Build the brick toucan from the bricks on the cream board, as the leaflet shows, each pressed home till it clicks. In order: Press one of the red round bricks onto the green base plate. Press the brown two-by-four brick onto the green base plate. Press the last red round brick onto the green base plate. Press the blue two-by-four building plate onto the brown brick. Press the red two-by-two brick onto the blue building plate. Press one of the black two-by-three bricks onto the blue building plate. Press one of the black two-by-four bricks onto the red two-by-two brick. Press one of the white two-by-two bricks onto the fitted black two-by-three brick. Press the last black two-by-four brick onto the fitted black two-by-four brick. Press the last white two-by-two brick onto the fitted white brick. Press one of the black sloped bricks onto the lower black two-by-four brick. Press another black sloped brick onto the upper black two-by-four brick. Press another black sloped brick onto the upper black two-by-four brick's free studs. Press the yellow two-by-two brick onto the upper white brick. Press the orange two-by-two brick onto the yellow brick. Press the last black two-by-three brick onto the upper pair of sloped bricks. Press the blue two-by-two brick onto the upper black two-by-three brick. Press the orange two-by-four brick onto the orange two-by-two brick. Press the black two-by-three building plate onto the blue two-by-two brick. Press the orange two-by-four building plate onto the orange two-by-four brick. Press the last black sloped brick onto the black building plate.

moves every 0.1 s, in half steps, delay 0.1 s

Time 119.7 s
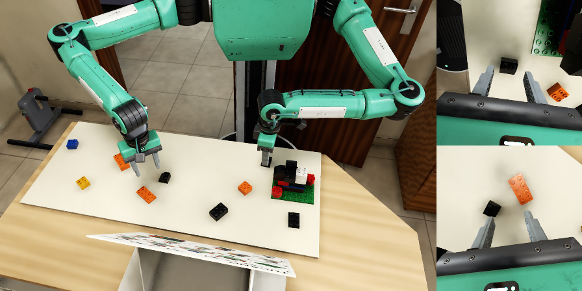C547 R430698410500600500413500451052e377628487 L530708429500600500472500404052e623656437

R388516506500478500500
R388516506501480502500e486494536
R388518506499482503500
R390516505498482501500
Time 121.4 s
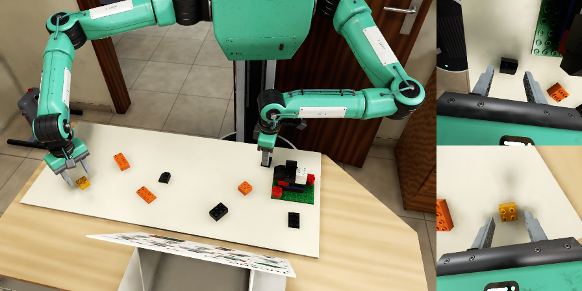C547 R380707412500600500430500428052e372628502 L531708429500600500472500404052e623656438

hold
L501500502
R501504502 L502506503
R501510502 L504510503
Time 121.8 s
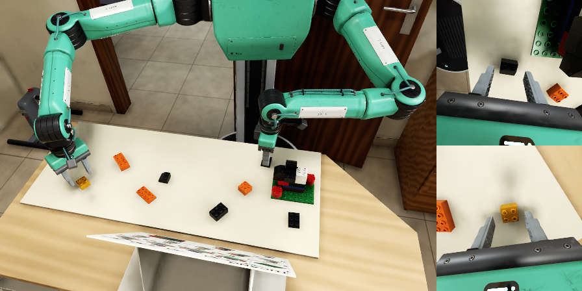C547 R380707412500600500430500428052e372628502 L531708429500600500472500404052e623656438

R503514501500502500500 L504512503501502502500
R503514501 L502510503
L502506503
hold
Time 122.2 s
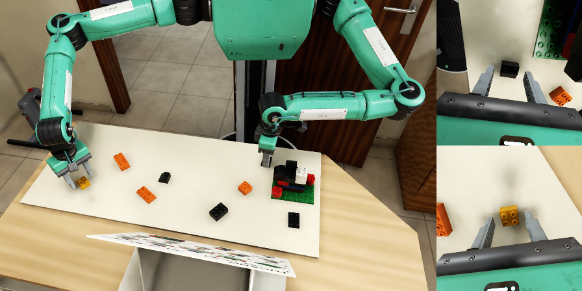C547 R380710412500600500430500429052e372629501 L531711429500600500471500404052e624657438

hold
hold
R501498502
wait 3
R501498502500500500460 L503498501500500500460
R501498502500500500460 L503498501500500500460
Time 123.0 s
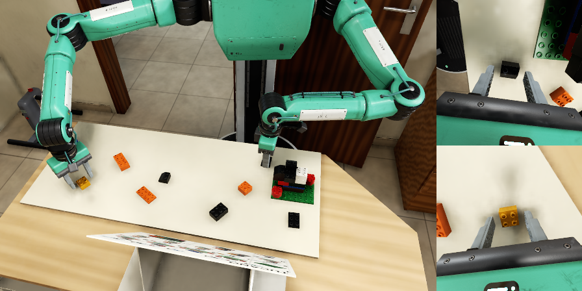C547 R380710412500600500430500429052e372629501 L531711429500600500471500404052e624657439

R501496502500500500460 L501498502500500500460
R502496503500500500471 L501498502500500500469
hold
hold
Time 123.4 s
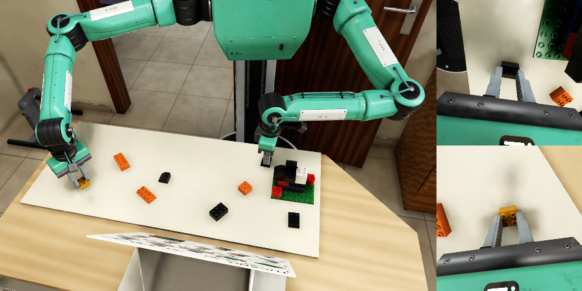C547 R380710412500600500430500429025e372629501 L531711429500600500471500404024e623657438

hold
hold
L501484502
L499466498498496501500
L494448485498480501500
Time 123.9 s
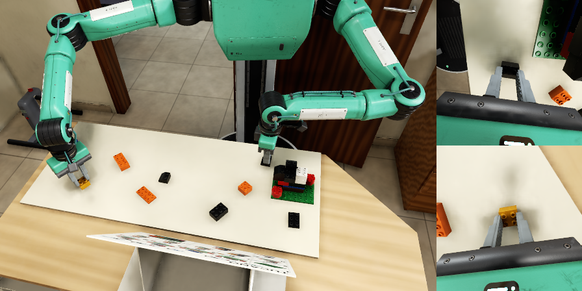C547 R380710412500600500430500429025e372629501 L531707429500600500472500404024e623656438

L487440473500460500500
L477442460502446499500
L473450449500436500500
L474456446500432500500
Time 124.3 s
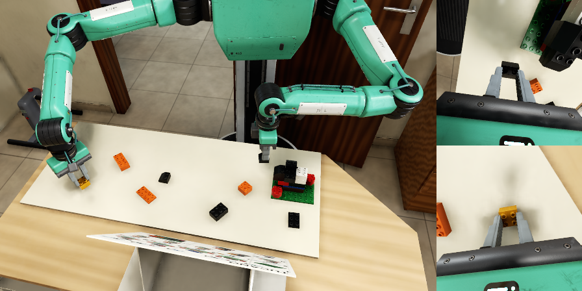C547 R380710412500600500430500429025e372629501 L526695420500600500511500401024e617652434

L481458446500432500500
L497458449500434500500e481472487
L510458453498434501500e499452487
L529456458498434501500e514456492
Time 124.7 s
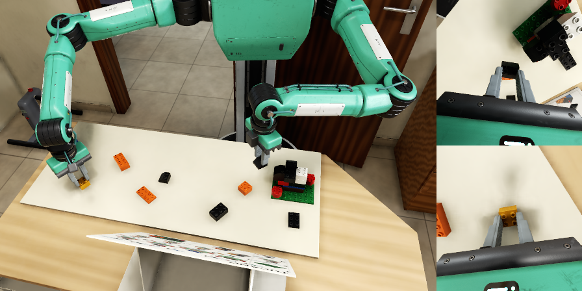C547 R380711412500600500430500429025e372629501 L524687408501600501559500419024e613645432

L545456466500434500500e527466499
L559462474500432500500e543460503
L568470478500434500500e553468509
L565496481501442502500e549492514
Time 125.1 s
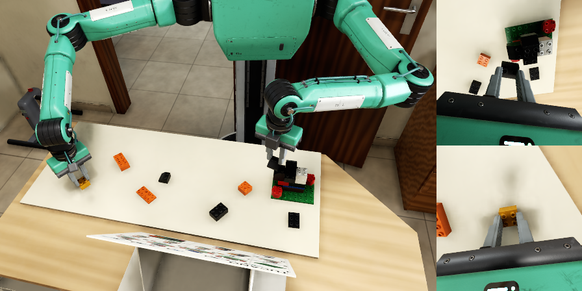C547 R380710412500600500430500429025e372629501 L536678401501600501591500458024e622637432

L556524485501454502500
L535534492500474500500
L512532498
L501518502
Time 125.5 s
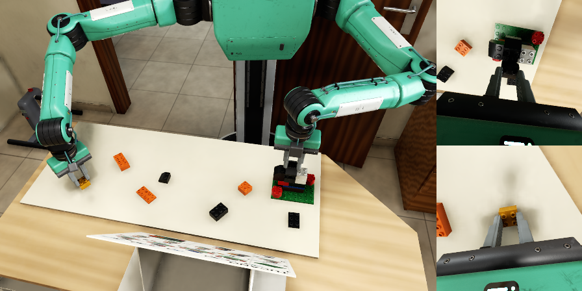C547 R380710412500600500430500429025e372629501 L544685398500600502598500480024e628641435

L500506504
hold
hold
L505502509
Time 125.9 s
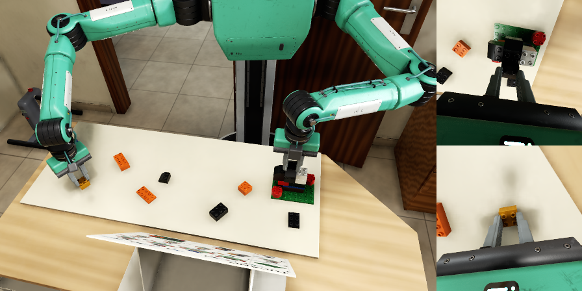C547 R380710412500600500430500429025e372629501 L544686399500600501598500479024e628641435

L507504512500498500500
L506506510
L503506505
L500506504
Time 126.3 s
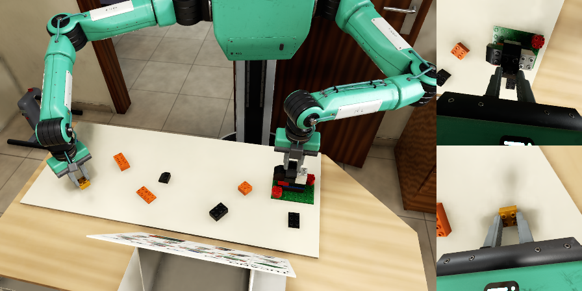C547 R380710412500600500430500429025e372629501 L545687400500600501598500480024e629642436

L498504505
L499504503
L502506499
L502518499
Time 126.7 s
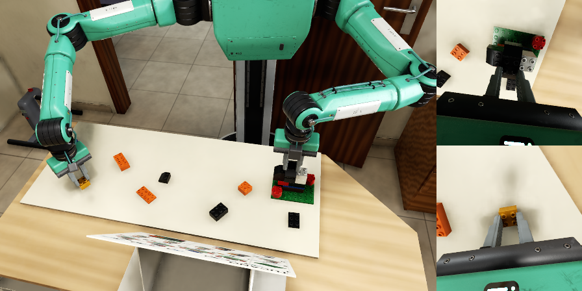C547 R380710412500600500430500429025e372629501 L544688400500600502598500480024e629643436

L501532502
R502498499 L502528503
L504526503
L504514503
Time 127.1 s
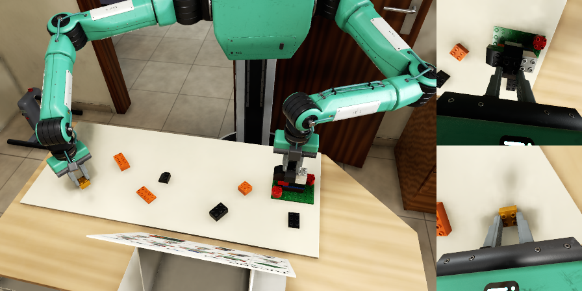C547 R380710412500600500430500429025e372629501 L544689400500600501598500480024e629643436

L504502503
L504500503
hold
hold
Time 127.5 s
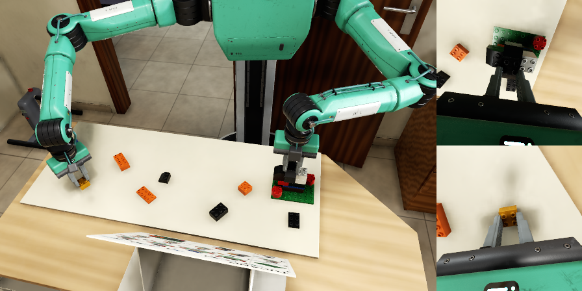C547 R380711412500600500430500429025e372629501 L544689400500600502598500480024e629643436

R506480503 L504500503500500500528
R517464502 L504498503
R547458499500498500500 L505488504
R579458497501494502500 L508474507
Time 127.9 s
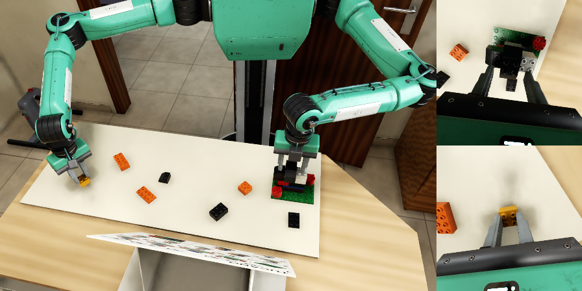C547 R385705411500600500430500429025e372628501 L544688401500600502598500480052e629643436

R603462495501492502500e508488470 L529468518
R616468494500490500500 L553470532
R623472495500490500500 L574484546e572490533
R622472496500490500500 L589500556
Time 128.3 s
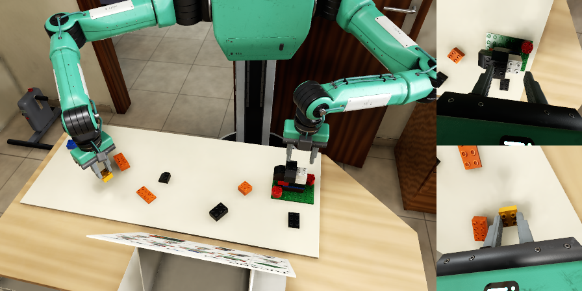C547 R409698410499600500435500424025e374626494 L555683407500600501598500480052e640641441

R622472496499490498500 L593512560498500501500
R622474496502488499500 L593518560
R619474495502488499500 L592522558
R621472494500488500500e541496426 L589524556
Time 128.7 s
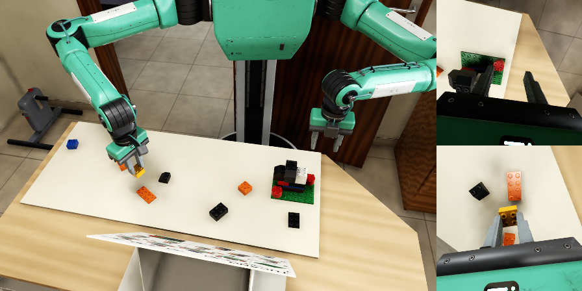C547 R435692408499600500442500419025e380626482 L575687420499600500598501480052e660642456

R621472494500488500500e544492427 L579526550499500498500
R619474495500486500500e553492422 L565526542
R619474495499486498500e558494424 L544524528
R619472495499488498500e562492426 L523518517
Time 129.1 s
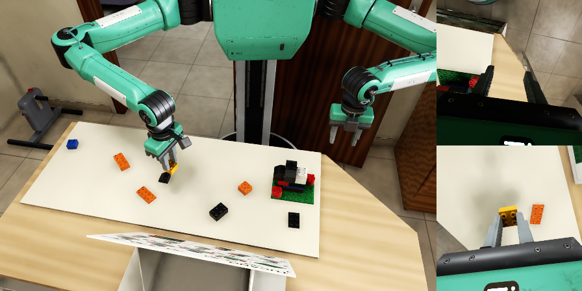C547 R462687407499600500451500413025e391624465 L589692429500600500598500480052e672642469

R616474494500488500500 L508508507
R616476494500486500500 L502504503
R619472495500486500500
R619472495500488500500
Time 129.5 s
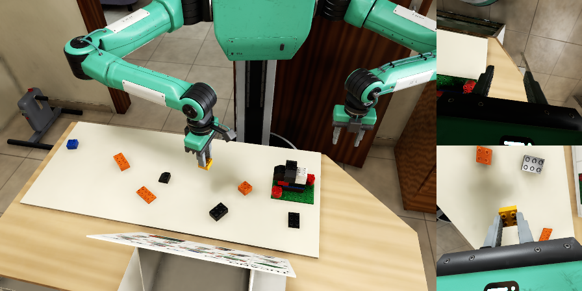C547 R488681405499600500459500409025e407622450 L590694429500600500598500480052e673642471

R619472495499488498500
R617474496499488498500
R617474496500488500500e599486451
R617474496500488500500e604482457
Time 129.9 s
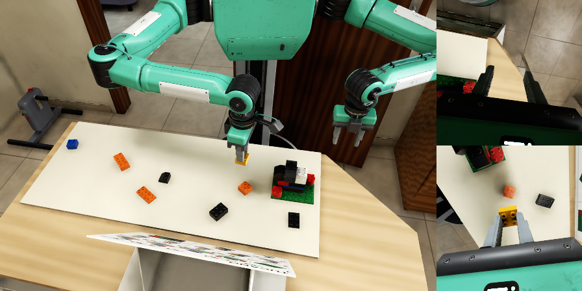C547 R515675403499600500468500405025e429620437 L590694429500600500598500480052e673641471

R617474496499490498500
R616476494499490498500
R616484494499490498500
R608504496500490500500
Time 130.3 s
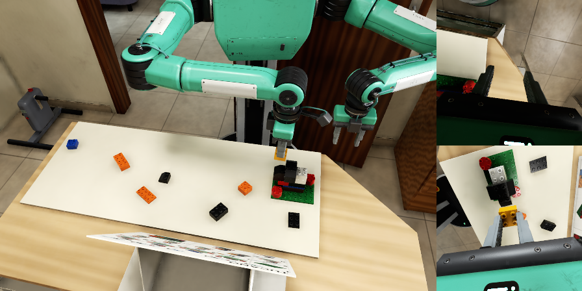C547 R541671401499600500476500403025e453617431 L590694429500600500598500480052e673642471

R577540498498492501500
R543570499497494499500
R513568499
R500546500
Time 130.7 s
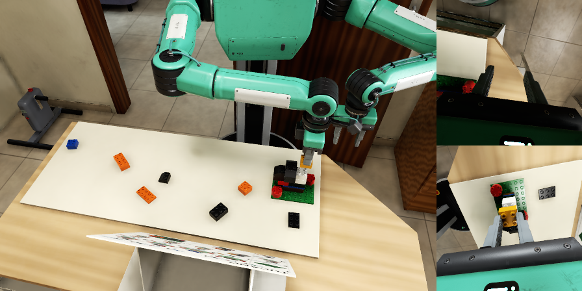C547 R553683401498600500480499402025e466623430 L590694429500600500598500480052e673642471

R497522502
hold
R499498503
hold
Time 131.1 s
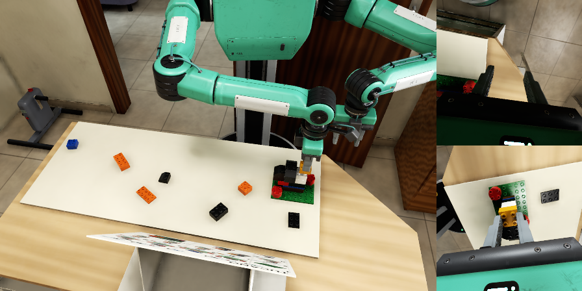C547 R553686401499600499480499402025e466625430 L590694429500600500598500480052e673642471

hold
hold
R495498503 L497498502
L494498501
R495498503
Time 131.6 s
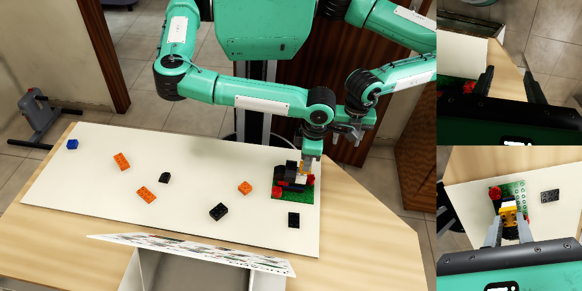C547 R553686401499600500480499402025e465625430 L590694429500600500598500480052e673642470

hold
hold
hold
R495502503
R492506502502500499500
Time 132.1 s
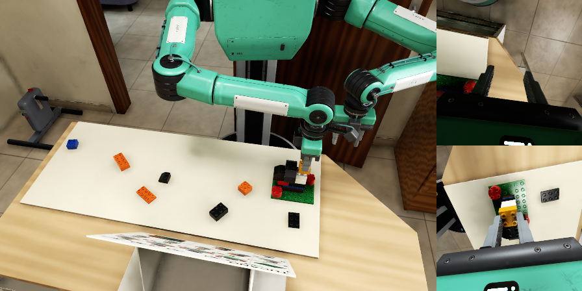C547 R552686401499600500480499402025e465625430 L590694429500600500598500480052e673642470

R490506503
R493504504
R497502502
R500502500
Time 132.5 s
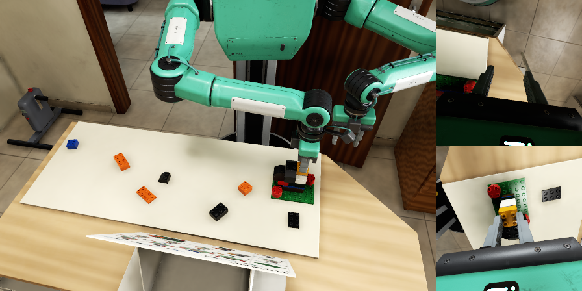C547 R551687401499600500480500402025e464626430 L590694429500600500598500480052e673642470

R500512500
R498524501
R498522501 L498498501
R498518501
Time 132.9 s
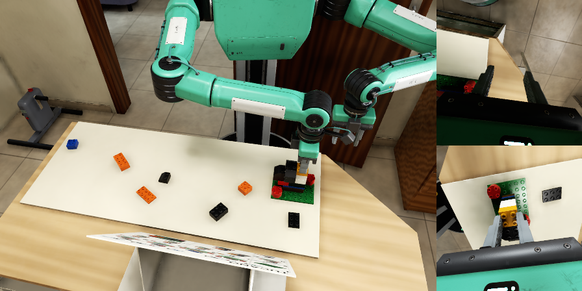C547 R551688401499600500480500402025e464627430 L590694430500600500598500480052e673642470

R498508501
R498500501
R498498501
hold
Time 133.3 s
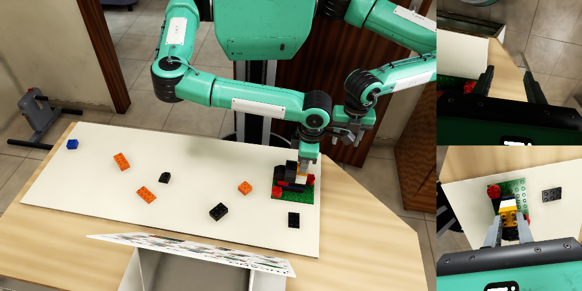C547 R551688401499600501480501402025e464627430 L590694429500600500598500480052e673642470

hold
hold
R499498503499500498527
hold
R497498502500500500500
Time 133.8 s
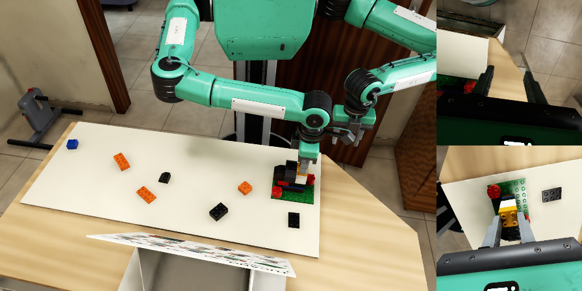C547 R551688401500600500480500402049e463627430 L590694429500600500598500480052e673642470

hold
R497494502
R494482501
R484470500500498500500 L497498502
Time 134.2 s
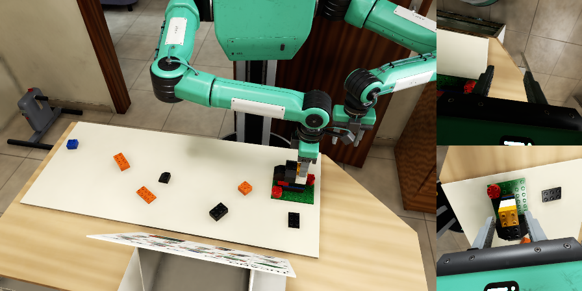C547 R551687401499600500480500402052e463626430 L590694429500600500598500480052e673642470

R454468496500490500500 L486496499500502500500
R420476492500482500500 L468492493500504500500
R394488487499474498500 L445484483500508500500
R383500484499468498500 L425480478500512500500e443502436
